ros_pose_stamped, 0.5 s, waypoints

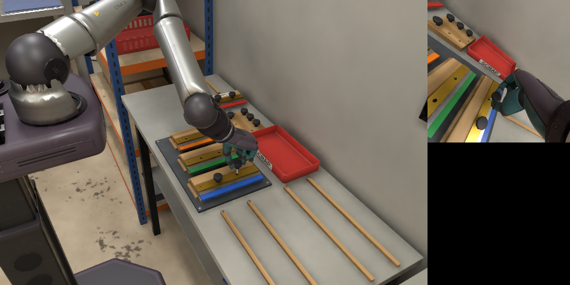R 465 -118 928, 0 0 -100, 100 0 0, 11, tips 15 28 124, 15 64 125, 6 45 63, -10 43 56, -22 41 51. Base. Camera 76 -731 1552, 36 71 -61, 89 -46 0
pose: {position: {x: 0.4651, y: -0.1176, z: 0.9278}, orientation: {x: -0.707, y: -0.707, z: -0.001, w: 0.000}}
gripper: {position: 0.0111}
thumb: {thumb_x: 0.0150, thumb_y: 0.0285, thumb_z: 0.1245}
index: {index_x: 0.0151, index_y: 0.0638, index_z: 0.1253}
middle: {middle_x: 0.0063, middle_y: 0.0455, middle_z: 0.0627}
ring: {ring_x: -0.0097, ring_y: 0.0432, ring_z: 0.0556}
little: {little_x: -0.0219, little_y: 0.0413, little_z: 0.0510}
base: {forward: 0.0000, left: 0.0000, turn_left: 0.000}

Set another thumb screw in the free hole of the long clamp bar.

pose: {position: {x: 0.4648, y: -0.1174, z: 0.9145}, orientation: {x: -0.707, y: -0.707, z: -0.001, w: 0.000}}
gripper: {position: 0.0000}
thumb: {thumb_x: 0.0160, thumb_y: 0.0410, thumb_z: 0.1213}
index: {index_x: 0.0172, index_y: 0.0523, index_z: 0.1226}
middle: {middle_x: 0.0062, middle_y: 0.0447, middle_z: 0.0634}
ring: {ring_x: -0.0098, ring_y: 0.0435, ring_z: 0.0554}
little: {little_x: -0.0215, little_y: 0.0412, little_z: 0.0515}
